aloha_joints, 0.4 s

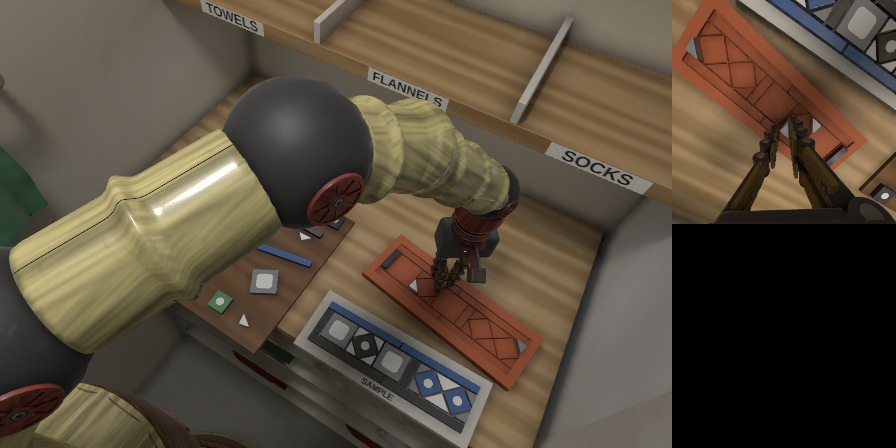R joints 24 42 28 65 0 44 -58, 669 -281 51, 0 0 -100, -55 83 1, 14. Torso joints 263. Base. Camera 193 -290 845, 49 27 -83, 52 -85 3
[0.418, 0.730, 0.492, 1.141, 0.007, 0.777, -1.008, 0.11, 0.263, 0.000, 0.000, 0.000]

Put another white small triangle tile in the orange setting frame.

[0.417, 0.747, 0.491, 1.131, 0.007, 0.773, -1.017, 0.09, 0.263, 0.000, 0.000, 0.000]
